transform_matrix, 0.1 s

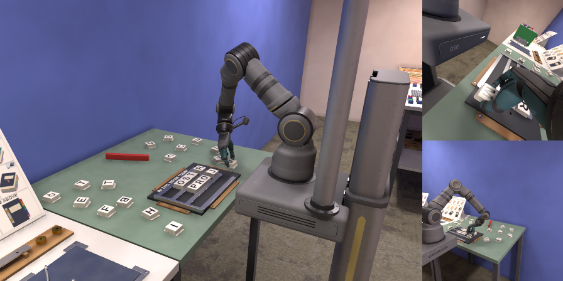R 307 -93 57, -34 0 -94, 1 100 0, 20, tips 13 17 104, 12 60 105, 6 38 53. Base. Camera -139 993 587, 41 -84 -35, -89 -45 3
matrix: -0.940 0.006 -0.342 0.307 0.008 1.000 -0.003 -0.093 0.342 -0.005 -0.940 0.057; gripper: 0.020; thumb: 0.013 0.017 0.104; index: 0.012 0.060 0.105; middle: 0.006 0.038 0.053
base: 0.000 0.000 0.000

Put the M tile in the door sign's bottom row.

matrix: -0.939 0.006 -0.344 0.308 0.007 1.000 -0.003 -0.093 0.344 -0.005 -0.939 0.057; gripper: 0.005; thumb: 0.013 0.024 0.103; index: 0.013 0.053 0.104; middle: 0.006 0.038 0.054
base: -0.010 0.000 0.000
